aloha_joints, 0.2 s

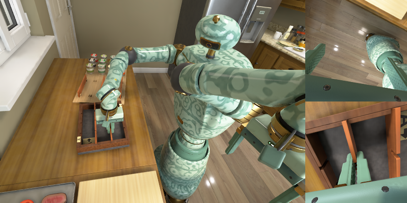R joints 105 5 -100 70 -114 99 -49, 559 1 48, 0 -1 -100, 99 -13 0, 5. L joints 126 -14 64 102 -4 149 18, 349 452 338, 0 0 -100, 0 -100 0, 110. Torso joints 243. Base. Camera 651 509 649, -39 -68 -63, -91 40 13
[2.200, -0.240, 1.113, 1.782, -0.061, 2.606, 0.312, 1.00, 1.835, 0.093, -1.740, 1.226, -1.997, 1.734, -0.850, 0.05, 0.243, 0.000, 0.000, 0.000]

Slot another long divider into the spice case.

[2.200, -0.239, 1.113, 1.782, -0.061, 2.606, 0.312, 1.00, 1.832, 0.091, -1.742, 1.223, -1.998, 1.731, -0.851, 0.00, 0.243, 0.000, 0.000, 0.000]
